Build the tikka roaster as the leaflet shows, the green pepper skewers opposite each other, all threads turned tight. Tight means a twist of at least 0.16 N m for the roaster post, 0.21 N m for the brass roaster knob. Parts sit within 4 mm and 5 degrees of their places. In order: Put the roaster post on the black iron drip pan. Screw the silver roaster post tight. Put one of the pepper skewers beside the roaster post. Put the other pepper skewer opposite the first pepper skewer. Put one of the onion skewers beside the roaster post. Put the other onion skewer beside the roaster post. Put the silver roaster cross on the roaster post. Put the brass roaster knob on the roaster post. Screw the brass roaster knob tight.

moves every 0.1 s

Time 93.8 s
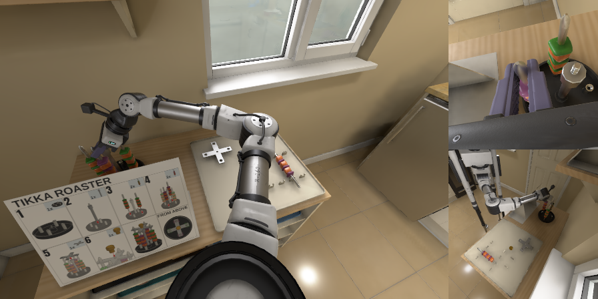C547 R397604346428565475467500594011e526573336 E508547

R500520500e500506500
R500518500
R500515500
R501508500
hold
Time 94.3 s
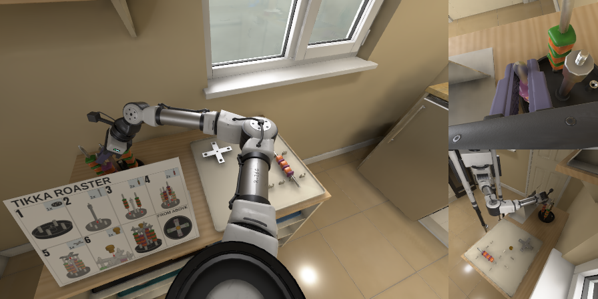C547 R397612346428565475467499594011e526576336 E508547

hold
R500502500
R500502500500500499523
R500501500
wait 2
R500500500500500500500
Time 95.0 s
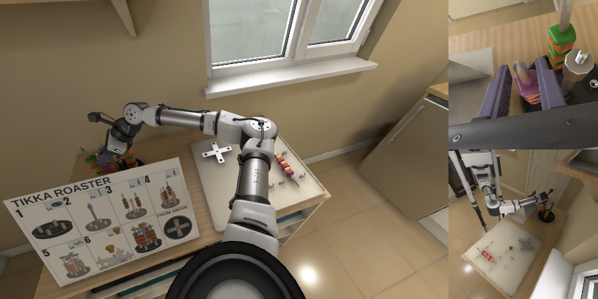C547 R397612346428565475467500594034e526576336 E508547

hold
hold
hold
hold
R503484502
R508467503
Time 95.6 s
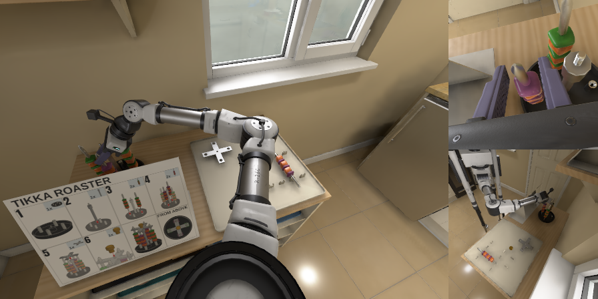C547 R398608346428565475467500594034e527575336 E508547

R520456506504499500500e515476496
R533458508508497499500e525473492
R549474511514495498500e540481486
R561493513519493498500e548492481
R568504513522491497500e553499476
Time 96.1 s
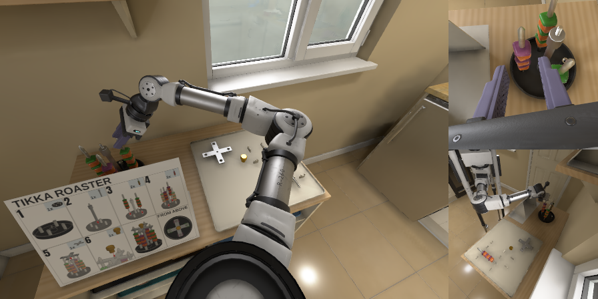C547 R421595352431571485460479589034e542566331 E508547

R570507512522490495500e551501473
R569508510521489494500e548500470
R569509509520489494500e546502467
R569511507520489493500e546506463
R570512505520489493500e544507459
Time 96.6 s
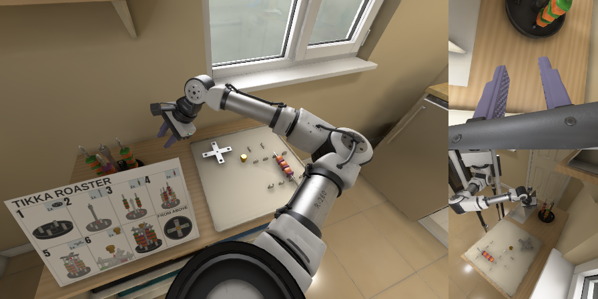C547 R457600356440580501441455567034e567567314 E508547

R569514504520489492500e540508457
R569515503519489492500e538509453
R568516501519489491500
R568517499518490491500
R568518498518490490500
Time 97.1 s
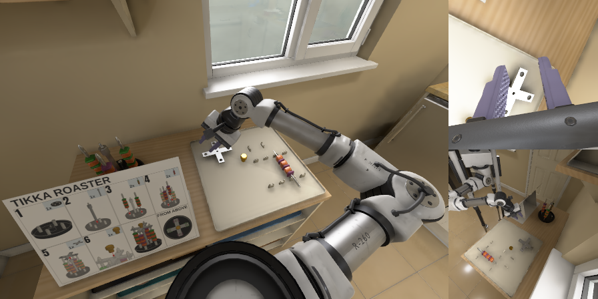C547 R492606356450585519424447537034e586573289 E508547

R568519497517489490500e522515445
R567521495517489489500e519514441
R566521494516489489500e515516440
R565523493516490489500e509520441
R565522492515490488500e504519444
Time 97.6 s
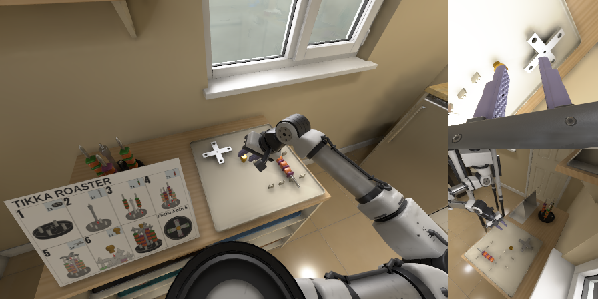C547 R526618353461585536411456506034e595583259 E508547

R564524490515490488500e499521445
R564524489514490488500e496521444
R563526488514490487500e492520447
R563526487513490487500e489520452
R562527486513491487500e485523456
